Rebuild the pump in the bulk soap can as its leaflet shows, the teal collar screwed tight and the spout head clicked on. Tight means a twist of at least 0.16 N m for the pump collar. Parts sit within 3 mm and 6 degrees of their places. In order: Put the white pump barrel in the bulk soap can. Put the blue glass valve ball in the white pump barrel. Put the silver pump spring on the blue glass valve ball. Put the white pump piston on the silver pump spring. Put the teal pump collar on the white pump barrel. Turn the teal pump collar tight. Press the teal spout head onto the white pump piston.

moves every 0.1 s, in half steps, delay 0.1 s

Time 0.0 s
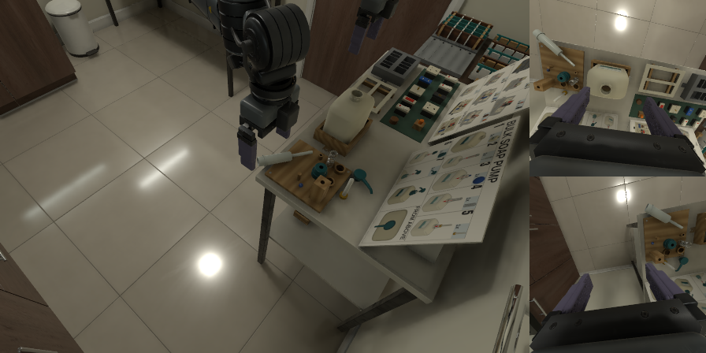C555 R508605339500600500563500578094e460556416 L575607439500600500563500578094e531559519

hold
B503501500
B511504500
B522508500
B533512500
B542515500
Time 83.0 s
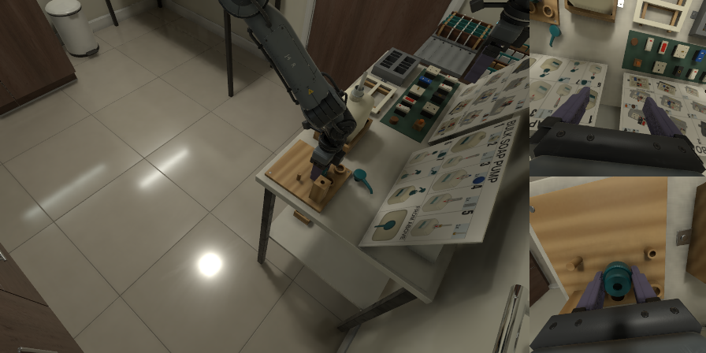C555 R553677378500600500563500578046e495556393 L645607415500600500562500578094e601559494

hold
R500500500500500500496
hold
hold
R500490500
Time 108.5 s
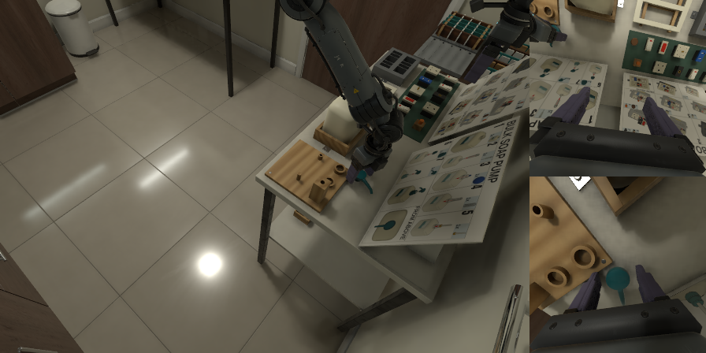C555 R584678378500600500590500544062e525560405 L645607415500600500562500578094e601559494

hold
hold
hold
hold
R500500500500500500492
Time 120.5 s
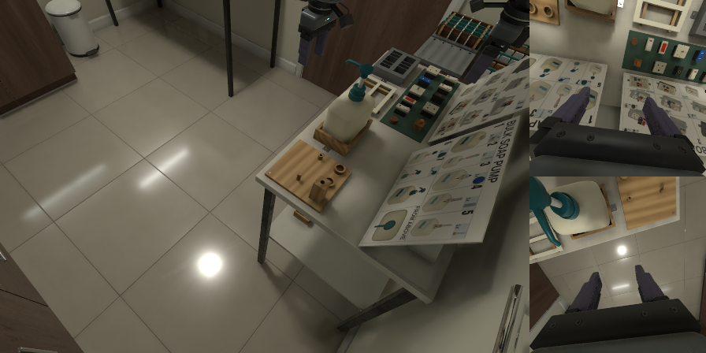C555 R540616434500600500430500428060e473546391 L645607415500600500562500578094e601559494

hold
hold
hold
hold
hold
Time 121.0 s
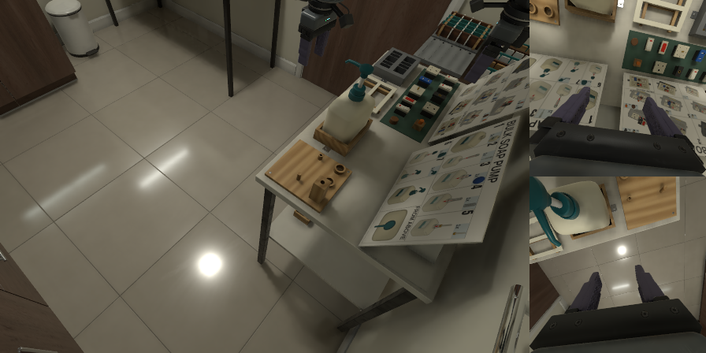C555 R540616434500600500430500428060e473546391 L645607415500600500562500578094e601559494

hold
hold
hold
hold
hold
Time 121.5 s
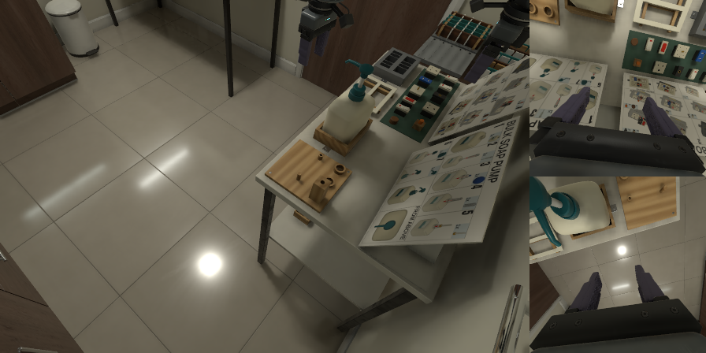C555 R540616434500600500430500428060e473546391 L645607415500600500562500578094e601559494

hold
hold
hold
hold
hold
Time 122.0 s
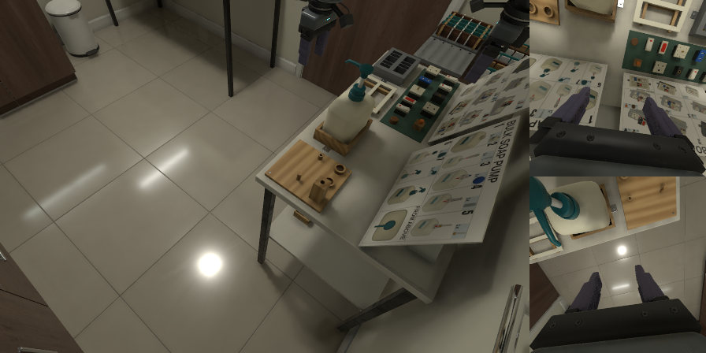C555 R540616434500600500430500428060e473546391 L645607415500600500562500578094e601559494

done
